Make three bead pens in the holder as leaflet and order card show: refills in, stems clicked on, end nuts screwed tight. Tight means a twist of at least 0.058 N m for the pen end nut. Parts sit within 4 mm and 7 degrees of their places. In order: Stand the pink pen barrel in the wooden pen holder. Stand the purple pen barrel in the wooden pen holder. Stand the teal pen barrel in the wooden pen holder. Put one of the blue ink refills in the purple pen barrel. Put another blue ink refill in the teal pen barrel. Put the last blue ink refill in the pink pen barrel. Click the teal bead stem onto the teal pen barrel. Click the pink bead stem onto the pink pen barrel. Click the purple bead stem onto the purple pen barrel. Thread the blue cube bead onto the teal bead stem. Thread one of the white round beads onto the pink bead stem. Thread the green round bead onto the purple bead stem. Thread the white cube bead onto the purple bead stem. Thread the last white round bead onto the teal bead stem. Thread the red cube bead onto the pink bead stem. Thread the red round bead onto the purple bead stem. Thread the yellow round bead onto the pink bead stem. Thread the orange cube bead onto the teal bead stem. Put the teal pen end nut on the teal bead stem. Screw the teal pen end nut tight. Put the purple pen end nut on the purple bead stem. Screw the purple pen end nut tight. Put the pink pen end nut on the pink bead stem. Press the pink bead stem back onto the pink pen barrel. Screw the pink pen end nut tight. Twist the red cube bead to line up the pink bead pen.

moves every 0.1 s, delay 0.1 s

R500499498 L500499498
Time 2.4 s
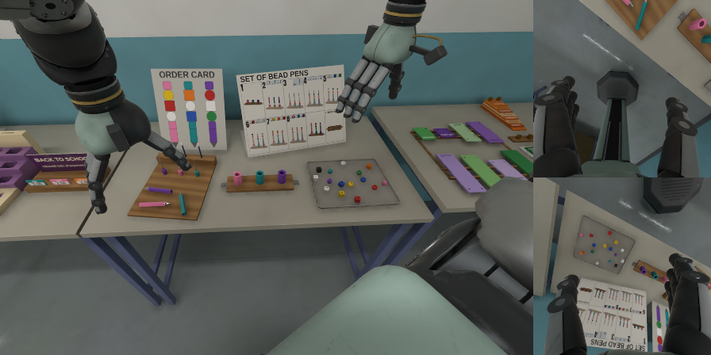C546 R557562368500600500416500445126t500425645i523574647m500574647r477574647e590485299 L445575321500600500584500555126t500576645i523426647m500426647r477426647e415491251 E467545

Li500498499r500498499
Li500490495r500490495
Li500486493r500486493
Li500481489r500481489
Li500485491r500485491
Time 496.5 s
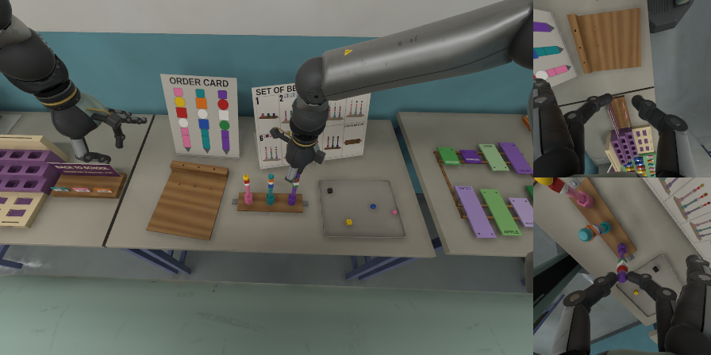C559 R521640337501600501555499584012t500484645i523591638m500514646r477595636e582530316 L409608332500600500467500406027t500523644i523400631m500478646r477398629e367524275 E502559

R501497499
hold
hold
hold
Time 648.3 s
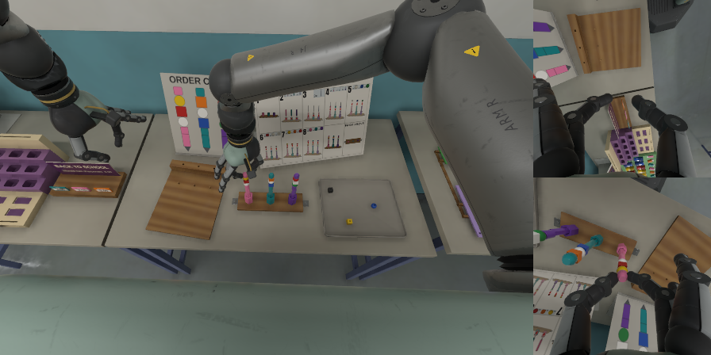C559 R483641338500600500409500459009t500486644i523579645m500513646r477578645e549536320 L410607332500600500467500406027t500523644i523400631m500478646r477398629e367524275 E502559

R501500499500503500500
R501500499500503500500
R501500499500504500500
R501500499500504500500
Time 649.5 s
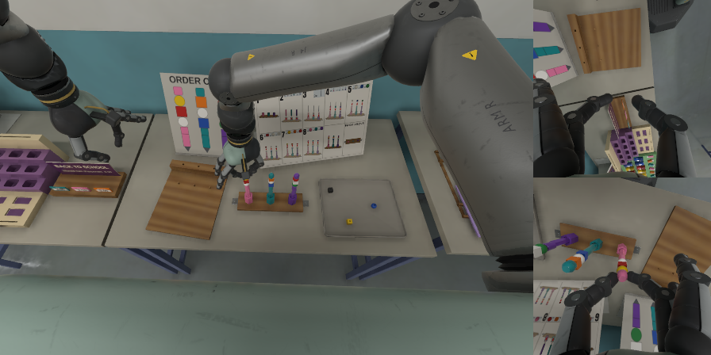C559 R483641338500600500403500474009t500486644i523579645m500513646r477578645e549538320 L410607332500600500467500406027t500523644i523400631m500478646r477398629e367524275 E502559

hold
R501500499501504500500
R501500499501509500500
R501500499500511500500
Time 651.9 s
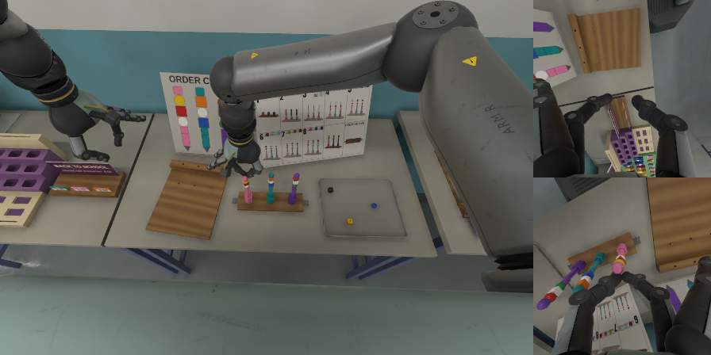C559 R483641338500600500405500532000t500491645i523602630m500507646r477602630e551541320 L410607332500600500467500406027t500523644i523400631m500478646r477398629e367524274 E502559

Rt500489500m500511500
Rt500488500m500511500
Rt500492500
hold
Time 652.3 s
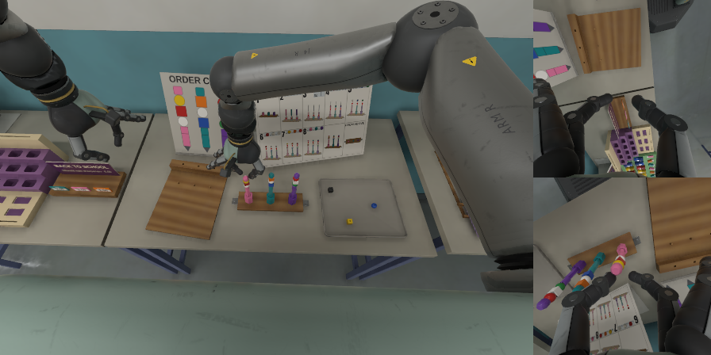C559 R483641338500600500405500532020t500480645i523602629m500519646r477602629e551541320 L410607332500600500467500406027t500523644i523400631m500478646r477398629e367524274 E502559

hold
hold
R501497499
R501494499
R501493499
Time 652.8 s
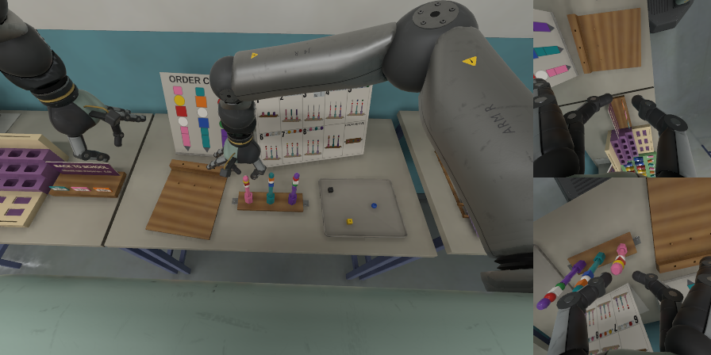C559 R483641338500600500405500532029t500476645i523602629m500523646r477603629e551541320 L410607332500600500467500406027t500523644i523400631m500478646r477398629e367524274 E502559

R501493498
R501494498
R501495499
hold
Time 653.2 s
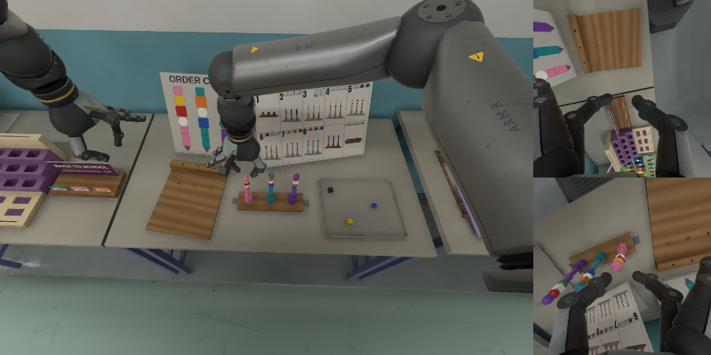C559 R483638338500600500405500532029t500476645i523602629m500523646r477603629e551539320 L410607332500600500467500406027t500523644i523400631m500478646r477398629e367524274 E502559

hold
hold
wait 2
R501495491t500504500m500497500e499492499
R501491484t500506500m500496500e499485498
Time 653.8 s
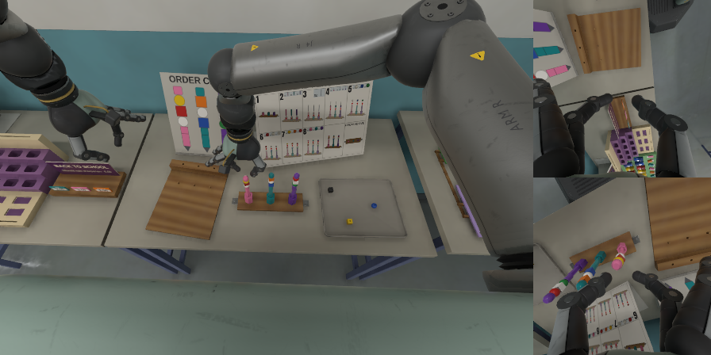C559 R483637338500600500405500532029t500476645i523602629m500523646r477603629e551539320 L410607332500600500467500406027t500523644i523400631m500478646r477398629e367524274 E502559

R501493488500500500500m500496500e498488498
R502497495t500506500m500496500
Rt500506500m500496500
Rt500506500m500496500
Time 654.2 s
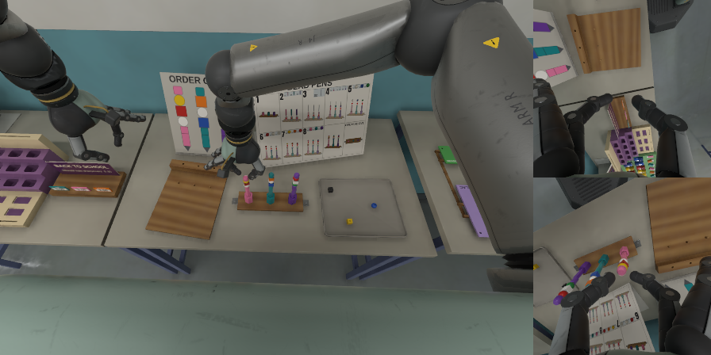C559 R484635334500600500405500532019t500481645i523602629m500518646r477603629e551534320 L410607332500600500467500406027t500523644i523400631m500478646r477398629e367524275 E502559

R501500499t500506500m500496500
Rt500506500m500496500
Rt500506500m500496500
Rt500506500m500495500
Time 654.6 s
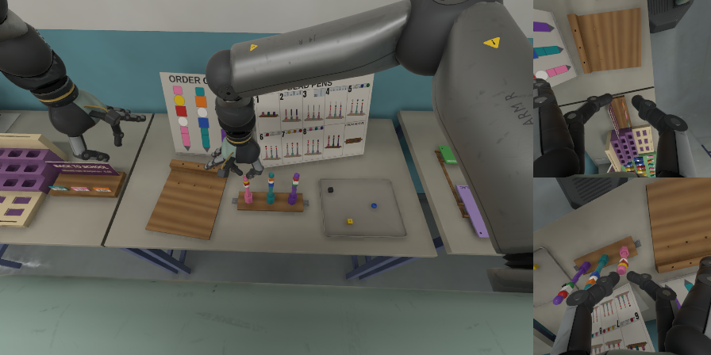C559 R484635334500600500405500532008t500488645i523602629m500514646r477603629e551534319 L410607332500600500467500406027t500523644i523400631m500478646r477398629e367524274 E502559

Rm500495500
Rm500495500
R501501499m500495500
R501503499t500502499m500498499
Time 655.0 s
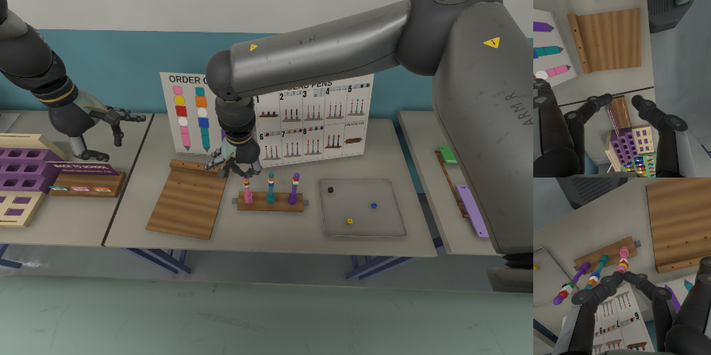C559 R484635334500600500405500532000t500493645i523602629m500509647r477603629e551534319 L410607332500600500467500406027t500523644i523400631m500478646r477398629e367524274 E502559

R501503499t500506498i500498502m500493497r500498502
R501502499t500505498i500495505m500494497r500494505
R501501501i500494505
R501501503t500505498i500496503m500493497r500495504
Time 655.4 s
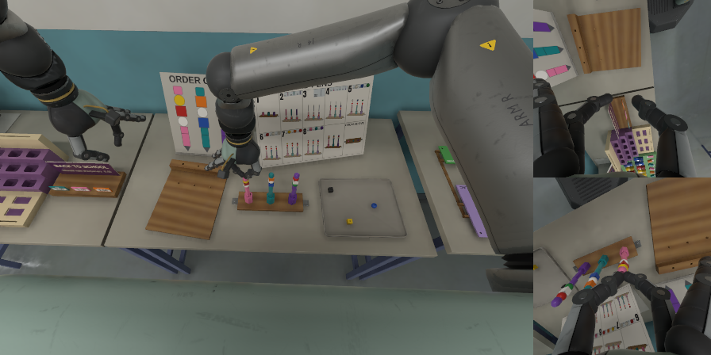C559 R484636334500600500405500532000t500494645i523601631m500508647r477601631e551535319 L410607332500600500467500406027t500523644i523400631m500478646r477398629e367524275 E502559

R501501505t500506497i500498502m500490496r500494504
R502501505t500507497i500499500m500489495r500493505
R502501504m500491496r500493504
R501502503t500506498i500499500r500495503
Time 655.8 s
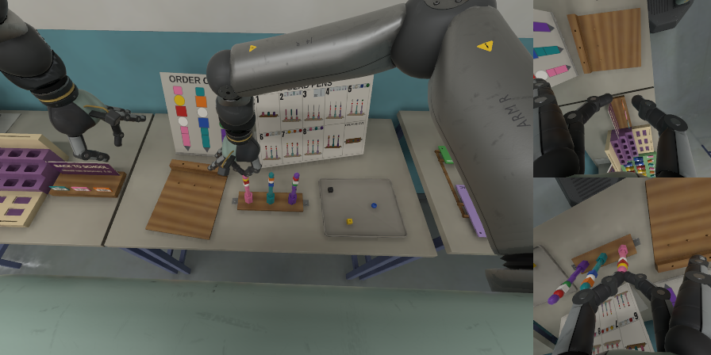C559 R484637337500600500405500532000t500495645i523594636m500508647r477593637e551535320 L410607332500600500467500406027t500523644i523400631m500478646r477398629e367524275 E502559

R501503501i500495503
hold
R502505499
R502506499
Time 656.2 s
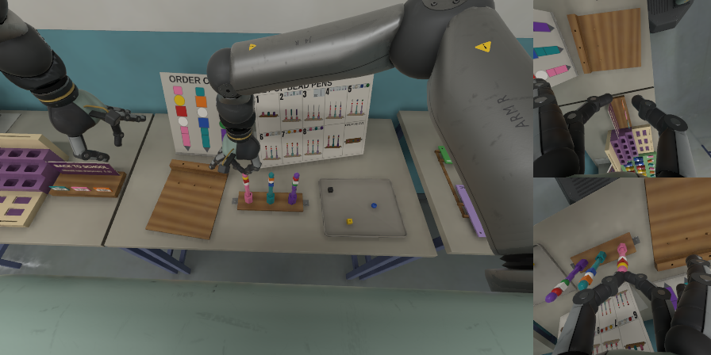C559 R483637338500600500405500532000t500495645i523590638m500509647r477588639e550535320 L410607332500600500467500406027t500523644i523400631m500478646r477398629e367524275 E502559

R502507498
R502507498
hold
R502507499
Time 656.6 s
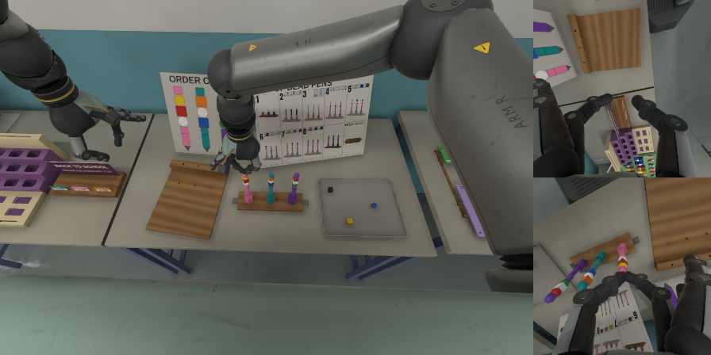C559 R483637338500600500405500532000t500496644i523589639m500509647r477588639e550536320 L409607333500600500467500406027t500523644i523400631m500478646r477398629e367524275 E502559

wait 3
R502506498
R502504498
R502502498
R502500498
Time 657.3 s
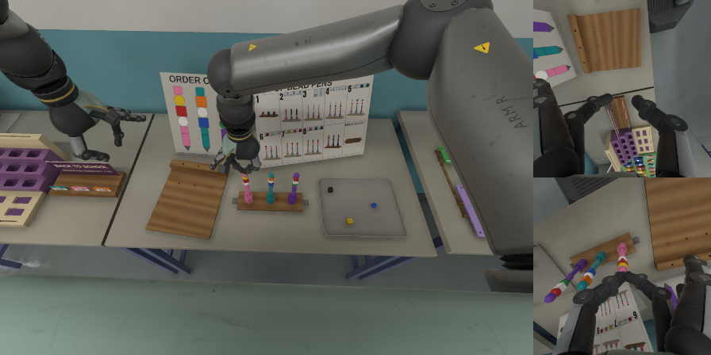C559 R483637338500600500405500532000t500496644i523589639m500509647r477588639e550536320 L409607333500600500467500406027t500523644i523400631m500478646r477398629e367524275 E502559

R502497498
R501495498t500504498
Rt500505497i500499501m500489496r500499501
Rt500506497i500497502m500488495r500497502
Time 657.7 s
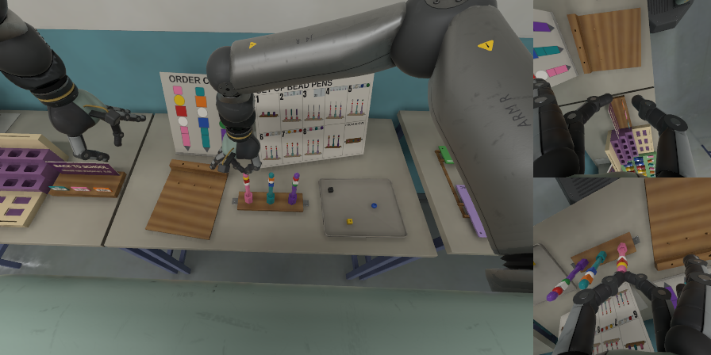C559 R483636338500600500405500532000t500495645i523588639m500508646r477588639e550535319 L410606332500600500467500406027t500523644i523400631m500478646r477398629e367524274 E502559

R501499499t500507496i500495503m500487494r500495503
Rt500508496i500494503m500486494r500494503
R502499499m500487494r500495503
Rt500501498i500503498m500493496r500502499
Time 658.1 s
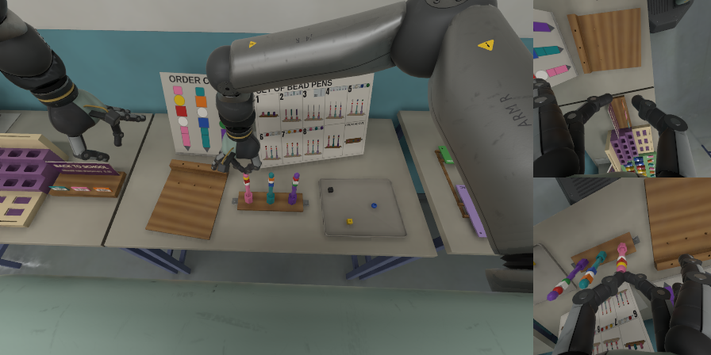C559 R483636338500600500405500532000t500495645i523583642m500508646r477583643e550535319 L410606332500600500467500406027t500523644i523400631m500478646r477398629e367524274 E502559

Rt500490500i500512493m500505499r500513492
Rt500482500i500513492m500514500r500513492
Rt500483500i500513491m500514501r500513491
Rt500489500i500510492r500511492
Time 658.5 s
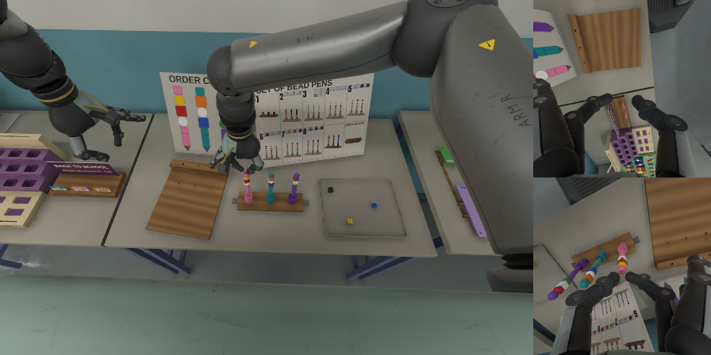C559 R484635338500600500405500532007t500488644i523592637m500512645r477592637e551535319 L410607332500600500467500406027t500523644i523400631m500478646r477398629e367524274 E502559

hold
hold
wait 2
R500500499
R500503499
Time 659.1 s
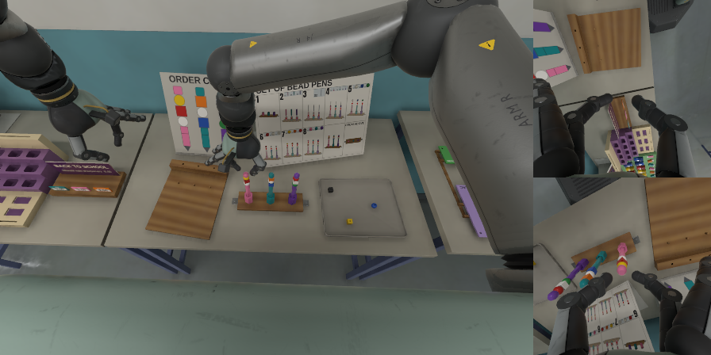C559 R484635338500600500405500532027t500477645i523602629m500522646r477602629e551535319 L410607332500600500467500406027t500523644i523400631m500478646r477398629e367524274 E502559

R501507498
R501508499
R501507499
R502505499
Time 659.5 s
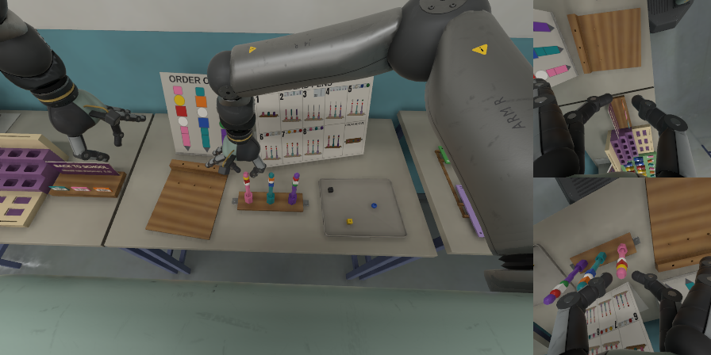C559 R483638338500600500405500532027t500477645i523602629m500522647r477602629e550537320 L410607332500600500467500406027t500523644i523400631m500478646r477398629e367524274 E502559

R502504499
hold
R501500498
hold
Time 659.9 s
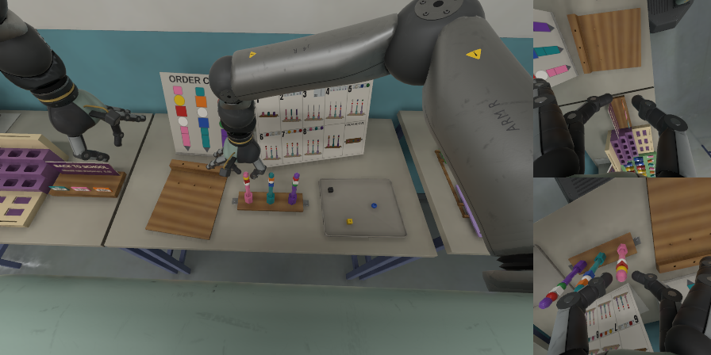C559 R484640338500600500405500532027t500477645i523602629m500522647r477602629e550538320 L410607332500600500467500406027t500523644i523400631m500478646r477398629e367524274 E502559

hold
R501499499500499500500t500501500m500498500
R501499499500497500500m500497499
R501499499500494500500t500505499i500496503m500492498r500497502
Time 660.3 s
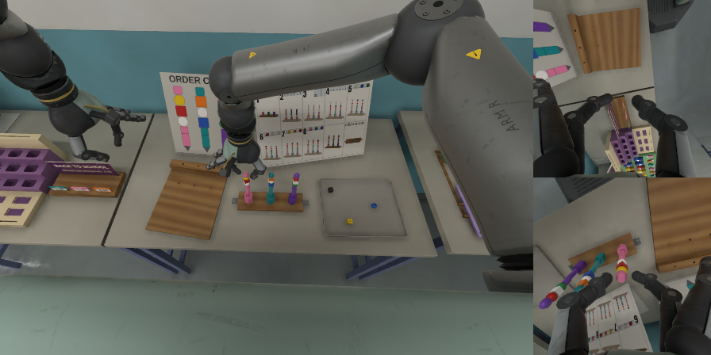C559 R483640338500600500405500532027t500477645i523602629m500522646r477602629e550538320 L410607332500600500467500406027t500523644i523400631m500478646r477398629e367524274 E502559

R501499499500491500500t500499500i500501500m500501500r500500499
R501499499500483501500t500502500i500500501m500497500r500499500
R501499498500475501500t500499501i500502498m500503501r500502498e495491498
R501499499500467501500r500501500
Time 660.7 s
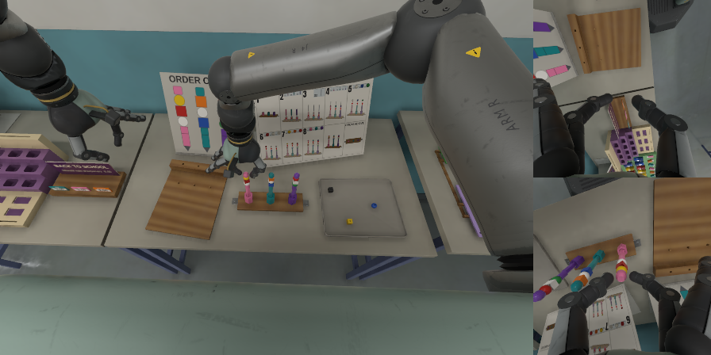C559 R483640338500600500401500516022t500478644i523602630m500518646r477601630e549537320 L410607332500600500467500406027t500523644i523400631m500478646r477398629e367524274 E502559

R500498499501460501500i500501499
R500499498501458501500i500502498r500501500
R501499499500457501500e490487496
R500499499500457501500i500504496
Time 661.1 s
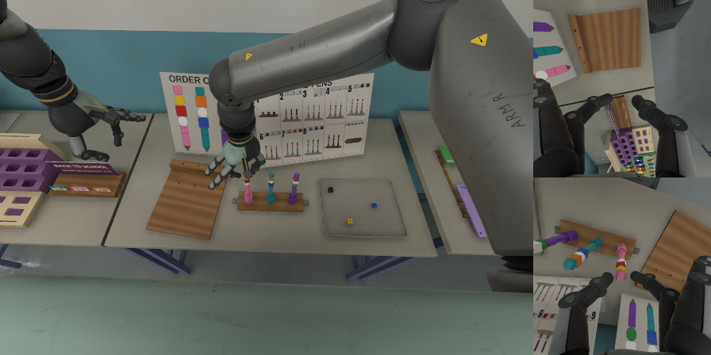C559 R483640338500600500408500461024t500478645i523600632m500520646r477603629e547531318 L410606332500600500467500406027t500523644i523400631m500478646r477398629e367524274 E502559

R500499499501459501500i500503498
R500499499501462500500
R501499499500468500500i500503497
R502499499500482500500
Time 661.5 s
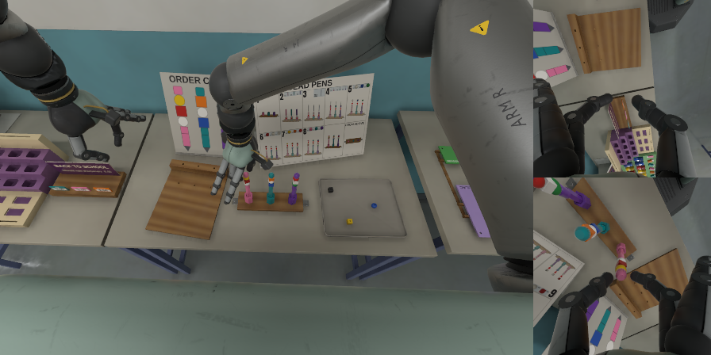C559 R483640338500600500448500414024t500478645i523601631m500520646r477602630e544526316 L410607332500600500467500406027t500523644i523400631m500478646r477398629e367524274 E502559

R501499499500494501500
hold
hold
R503499498t500502500m500499500r500501499
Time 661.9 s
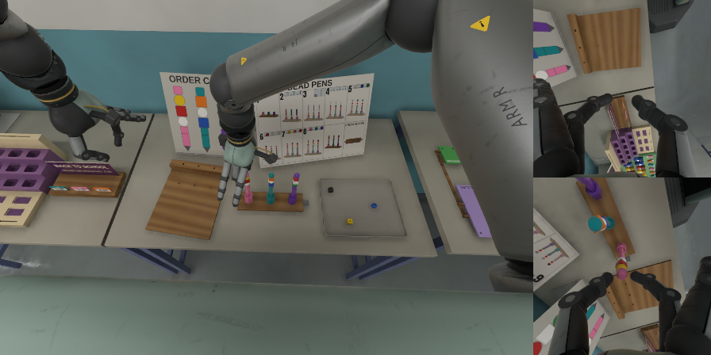C559 R483640338500600500464500407024t500478645i523602629m500520646r477602630e543525316 L410607332500600500467500406027t500523644i523400631m500478646r477398629e367524275 E502559

R504499497t500505500m500496500
Rt500505500
R502499498t500505500m500496500
Rt500505500m500496500
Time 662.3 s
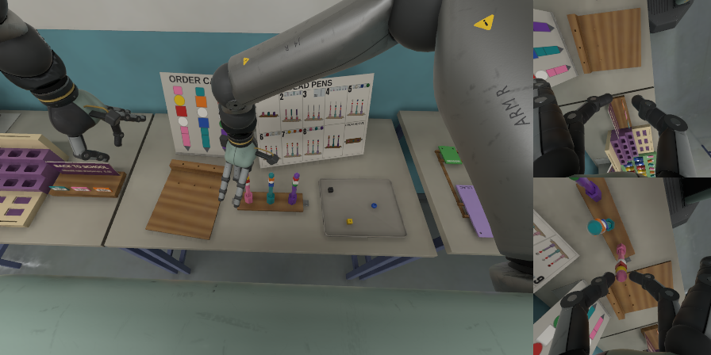C559 R484640337500600500463500407018t500481645i523603629m500517646r477601631e544525316 L410607332500600500467500406027t500523644i523400631m500478646r477398629e367524275 E502559

Rt500505500m500496500
Rt500501500m500499500
R501499499t500503498i500497503m500495498r500499500
Ri500495505r500498502
